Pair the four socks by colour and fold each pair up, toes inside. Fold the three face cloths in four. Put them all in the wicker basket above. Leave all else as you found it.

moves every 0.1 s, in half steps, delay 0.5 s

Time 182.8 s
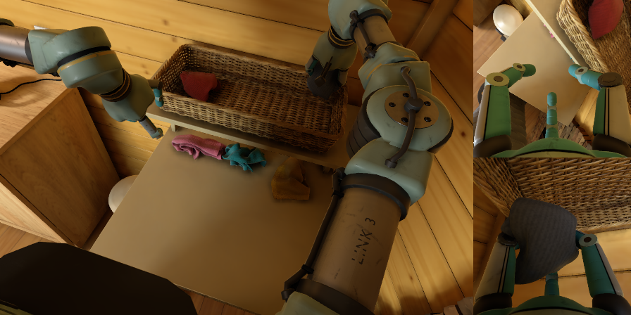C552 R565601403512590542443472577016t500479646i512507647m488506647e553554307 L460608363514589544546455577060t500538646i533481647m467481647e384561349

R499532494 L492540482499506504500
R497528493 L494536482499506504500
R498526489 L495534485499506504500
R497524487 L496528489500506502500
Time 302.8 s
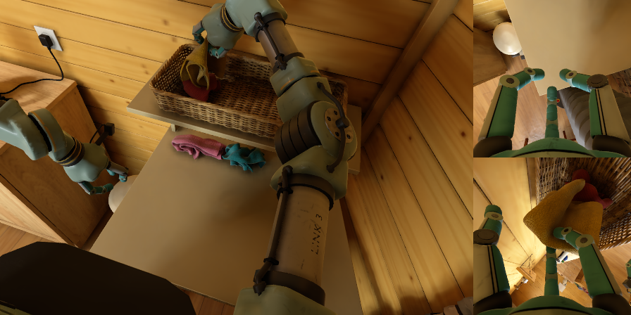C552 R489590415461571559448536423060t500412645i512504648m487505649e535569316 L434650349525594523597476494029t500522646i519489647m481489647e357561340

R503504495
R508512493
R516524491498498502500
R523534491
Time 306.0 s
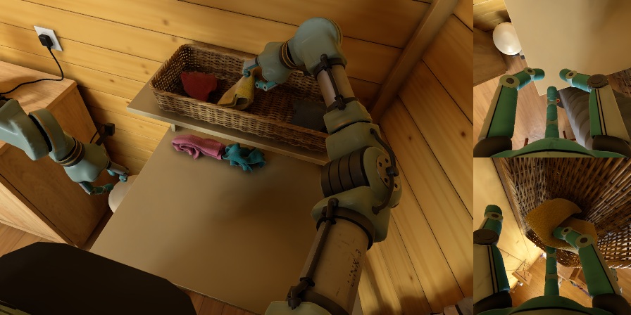C552 R521607406459574553451532419060t500412645i512504648m487505649e554581306 L434650349525594523597476494029t500522646i519489647m481489647e357561339

hold
hold
R501490494500500498500 Lt500509500i507496500m493496500
R499482494501500496500 L500496498498498500500t500517500i515492500m485492500
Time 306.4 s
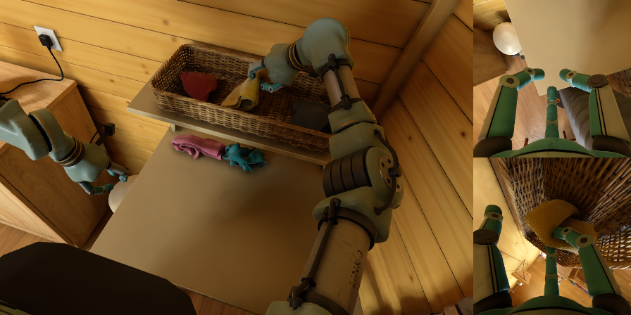C552 R523607406458574552452530418060t500412645i512504648m487505649e554580306 L434650349525594523597476494029t500522646i519489647m481489647e357561340

R499468496499500494500 L502496498497498497500t500523500i521488500m479488500
R497458495500502492500e492462510 L504496499495496497500t500525500i523487500m477487500
R495446495501502488500 L504496499493494496500t500520500i518489499m482489499
R495438493501502486500 L504496501491494494500
R495432493501502484500 L506496501489492494500
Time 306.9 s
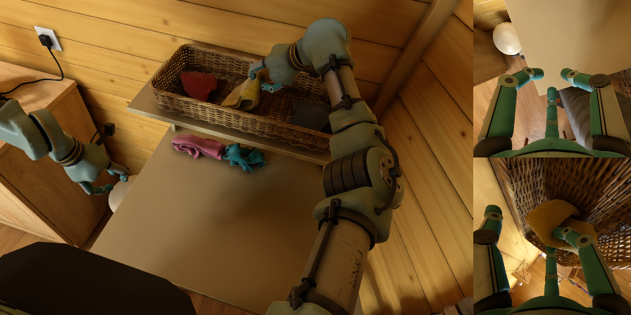C552 R524607405458575552452530418060t500412645i512504648m487505649e554580306 L434650349525594523597476494037t500527646i522487647m477487647e357561340

R495430495500504482500 L506496501487492493500t500501500m498499500
R493432494500504482500 L508494500485490493500
R493436494500504480500 L510494502483490492500
R493448492500502480500 L510494502482488490500e495508497
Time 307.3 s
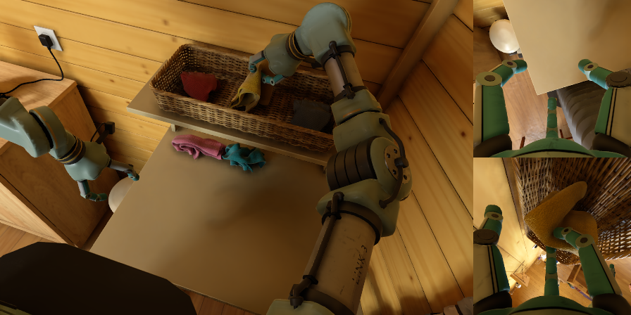C552 R523600405463577552453533418060t500412645i512504648m487505649e554576307 L434650350526594520596474497093t500556647i547473647m453473647e357561339

R491456492500504482500 L511494504480488489500e489522496
R492468488499508487500 L512494503478486487500e491520496
R490474481495512495500 L512492503476486487500e493514496
R486480468494516501500 L511492504476484487500e500508500
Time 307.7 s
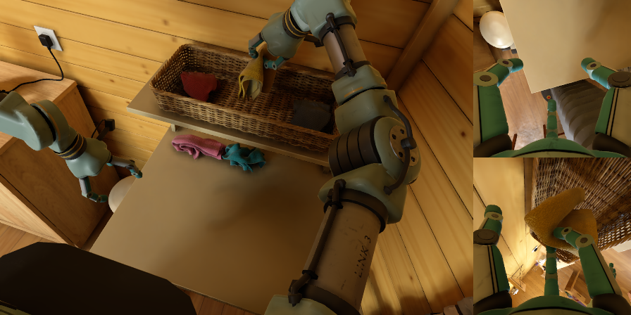C552 R523590405472580553455538419060t500412645i512504648m488505649e553567308 L435650350529594515595470504100t500558647i549471646m450471646e356561339

R485486458491518502500 L514494503474484486500e498520500
R481484447491518504500 L514492503474484486500e491530496
R479482438491518504500 L514494503474482486500e491534496
R477490427491518504500 L511496504472482486500e492536498
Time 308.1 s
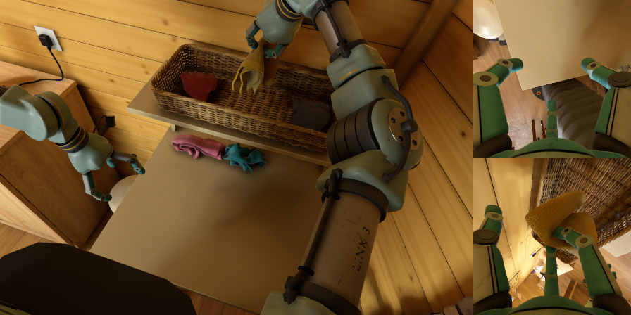C552 R522583404481582553456541420059t500412645i512504648m488505649e550561309 L437649351534594506593465515100t500558647i550471646m450471646e354563338

R476488423489520504500 L513492505472482486500e497538497
R474486421489522504500 L515490505470482485500e493544494
R473488418489522504500 L516494503470482485500e495550495
R473490418489524504500 L515494505471480483500e499550496
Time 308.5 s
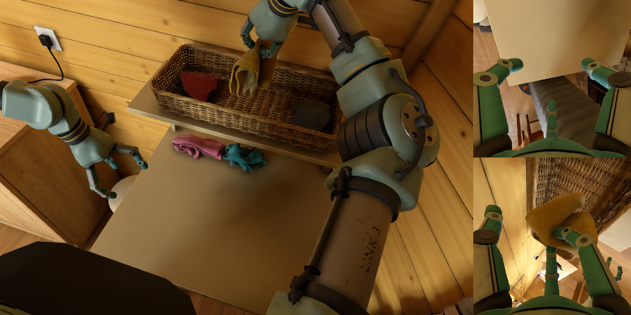C552 R519581398485585551448537423059t500412645i512504648m488505649e552557307 L439648352542591496588461528100t500558647i550471646m450471646e353565337

R474494421487524505500 L515496505471480483500e495550493
R475496425487526505500 L516494503471480483500e499552494
R476494431487526505500 L514492503470482485500e503552495
R477498436487528505500 L514494503470482485500e502550492
